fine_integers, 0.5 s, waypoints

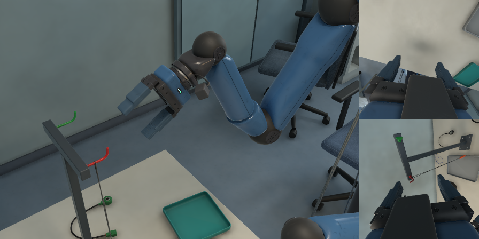R 567 -403 481, 86 -15 -49, -49 8 -87, 94. L 532 -10 181, 0 0 -100, 0 -100 0, 94. Camera 998 132 1022, -57 -54 -62, -69 73 0
56653,-40330,48114,-14577,17377,-10138,9393,53192,-1036,18140,-31413,1,7,9400

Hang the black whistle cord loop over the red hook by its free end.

done
